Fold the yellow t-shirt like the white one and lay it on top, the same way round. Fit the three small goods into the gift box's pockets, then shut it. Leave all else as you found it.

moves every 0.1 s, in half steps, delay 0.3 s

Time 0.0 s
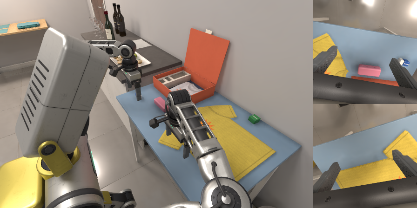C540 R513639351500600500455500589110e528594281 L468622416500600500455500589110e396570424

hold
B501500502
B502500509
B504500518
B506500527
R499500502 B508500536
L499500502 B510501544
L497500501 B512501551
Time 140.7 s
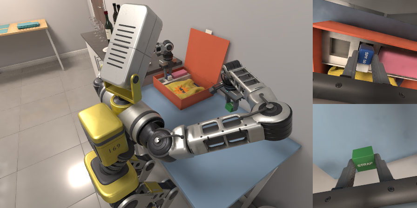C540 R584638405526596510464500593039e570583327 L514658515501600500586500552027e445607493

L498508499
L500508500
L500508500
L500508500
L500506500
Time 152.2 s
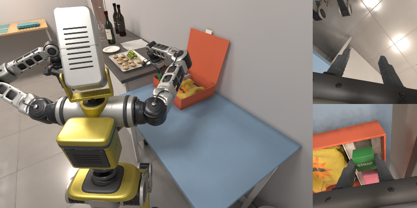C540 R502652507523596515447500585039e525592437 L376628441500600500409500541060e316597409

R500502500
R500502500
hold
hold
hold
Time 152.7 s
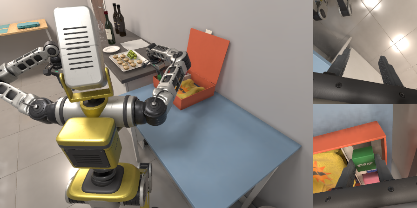C540 R502654508524596515449500586039e525593437 L376628441500600500409500541060e316597409

R500502500
R500506500
R500508500
R503508499
R503508499
R500508500
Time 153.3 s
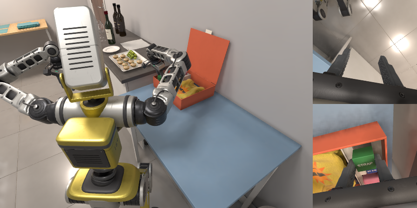C540 R502655508524596515449500586039e525594437 L376628441500600500409500541060e316597409

R500508500
R500508500
R500508500
R500508500
R500508500
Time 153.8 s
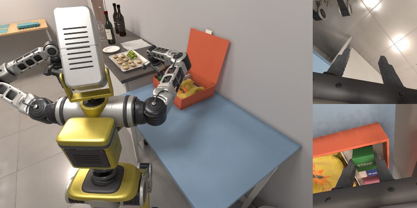C540 R503657507524596515449500586039e525595437 L376628441500600500409500541060e316597409

R500508500
R500508500e495496502
R500508500
R500508500
R500508500
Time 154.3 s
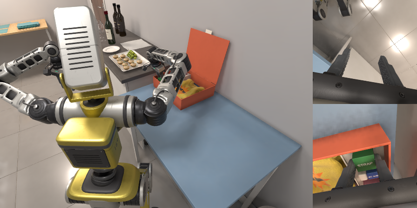C540 R503659507524596514449500586039e525595437 L376628441500600500409500541060e316597409

R500508500
R500506500
R500504500
R500504500
hold
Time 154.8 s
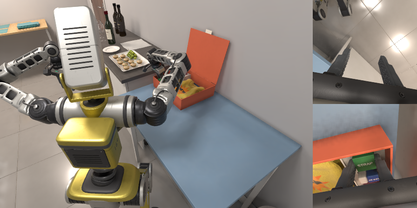C540 R503661508524596515449500586039e525595438 L376628441500600500409500541060e316597409

hold
R500502500498500499510
R500502500500500500508
R500498500500500500500
R501494498
R500484500
R500476500
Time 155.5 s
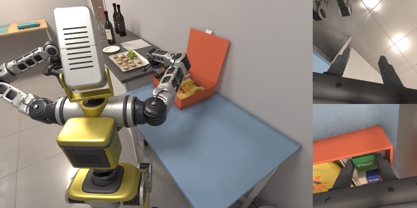C540 R503661507524596514449500586047e524595438 L376628441500600500409500541060e316597409

R499470502
R500468500
R500480500
R500494500
hold
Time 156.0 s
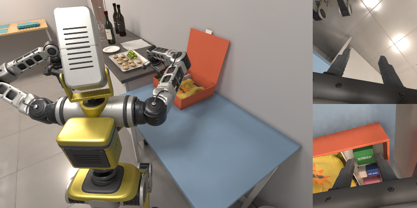C540 R503655507524596514449500586047e524593437 L376628441500600500409500541060e316597409

hold
R500498500
R500492500e500490500 L500492500e500492500
R500478500e500476500 L500478500e500478500
R500464500e500464500 L500464500e500464500
R500452500e501456498 L500452500e502456501
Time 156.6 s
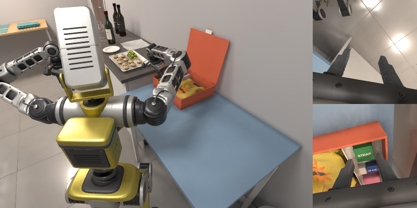C540 R503654507524596514449500586047e524592437 L376627441500600500409500541060e316596409

R500446500e501454498 L500446500e501454503
R500450500e501454498 L500450500e502454501
R500458500e500458500 L500458500e500456500
R500460500e500458500 L500460500e500458500
R500460500e500458500 L500458500e500458500
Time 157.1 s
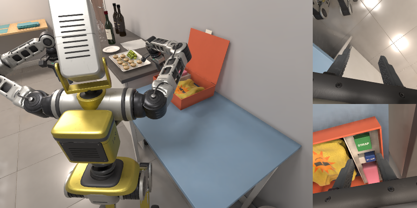C540 R503641507524596514449500586047e524580437 L376615441500600500409500541060e316585409

R500458500e500458500 L500458500e500458500
R500458500e500458500 L500458500e500458500
R500464500e500460500 L500464500e498460499
R500476500e502468501 L500476500e499468497
hold
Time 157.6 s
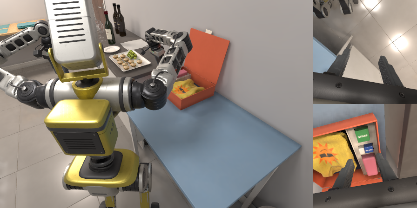C540 R503630507524596514449500586047e524569437 L376603441500600500409500541060e316573409

hold
hold
hold
hold
R506492500504504499500
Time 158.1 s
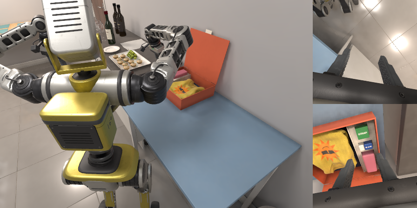C540 R503627507524596514449500586047e524565437 L376600441500600500409500541060e316569409

R515486501506508500500
R523476502510514501500
R531468502515518501497
R537460503517522500500
R544456503519526500500
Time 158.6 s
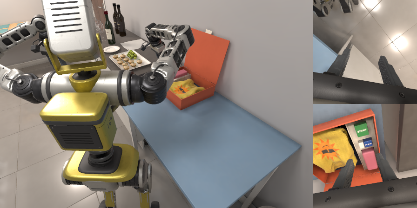C540 R505624508525595517454496589047e526564435 L376600441500600500409500541060e316569409

R546454501521528501500
R546456501523528502497
R545458503521528501500
R547460504521528501500
R545460503521528501500
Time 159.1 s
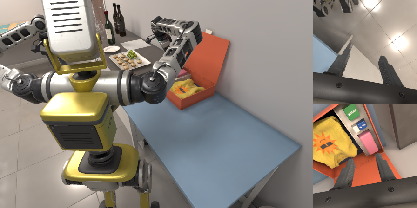C540 R517612508529591528476478595041e534559429 L376600441500600500409500541060e316569409

R545462503522528499497
R545464503522528499500
R545466505521526501500
R545468505521526501500
R545470505521528501497
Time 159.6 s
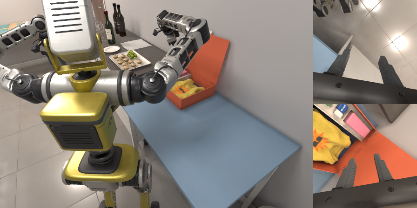C540 R529602509538585537501459591038e539556423 L376600441500600500409500541060e316569409

R545474505519526500500e507490487
R545474505519524500500
R545474505519522500500
R545476505517522500500
R545476505517522500500
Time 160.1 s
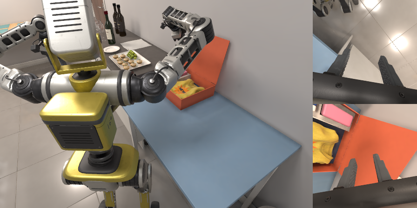C540 R541594510546578542522443579035e541554420 L376600441500600500409500541060e316569409

R543476505517522500497
R543478505517522500500
R542478506517524500500
R542480506518524502500
R542482506518522502500
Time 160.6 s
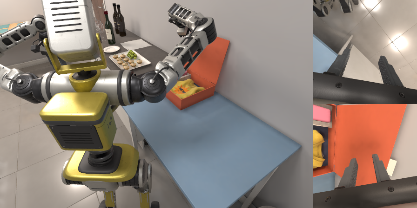C540 R553588512555571544537432563032e543554418 L376600441500600500409500541060e316569409

R542484506517522500500
R540486506515520499500
R534490506515518499500
R528492506513514500500
R520494505508510501500
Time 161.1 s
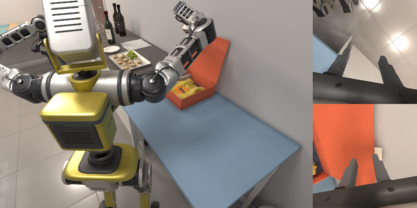C540 R565583513564564542549424542032e542555419 L376600441500600500409500541060e316569409

R512496502504506499500
R504498499503504499500
hold
hold
hold
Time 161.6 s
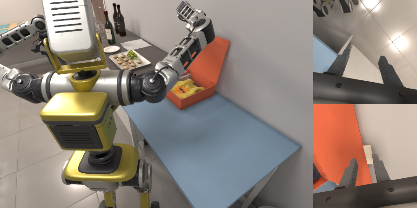C540 R570581514568561541553421532032e542555420 L376600441500600500409500541060e316569409

R501500503
R507502505
R509504503
R511504504
R511504504
R509506505
R509504505
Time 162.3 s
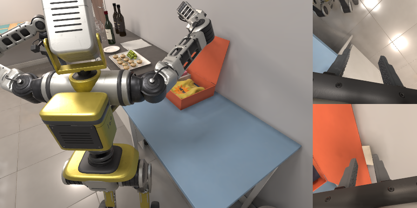C540 R571582515568561541552421532032e541556421 L376600441500600500409500541060e316569409

R507504505
R507504505
R509504505
R507504505
R500500500
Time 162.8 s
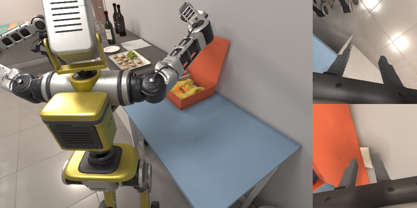C540 R573583516568561541552421532032e541557422 L376600441500600500409500541060e316569409

hold
hold
hold
hold
hold
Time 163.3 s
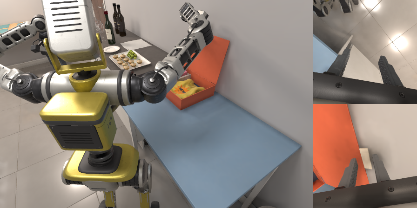C540 R574583516568561541552421532032e541557422 L376600441500600500409500541060e316569409

R503502499503500497500
R504504499505500491500
R504504499507500487500
R504504501507500487500
R504506501508498490500
R503506503508498490500
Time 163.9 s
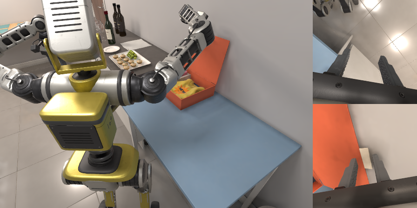C540 R574584516571556543548417529032e542557421 L376600441500600500409500541060e316569409

R504504501506500489500e510514497
R503504503506500489500
R501506503505500493500
R502506501
R502504501
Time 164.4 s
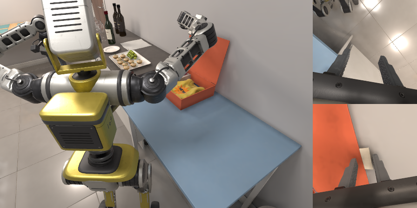C540 R575585517576545547539411524032e545559420 L376600441500600500409500541060e316569409

R502504501
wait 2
R500504500
R500506500
R500506500499500502497
R499506497
R495506496
R491506495
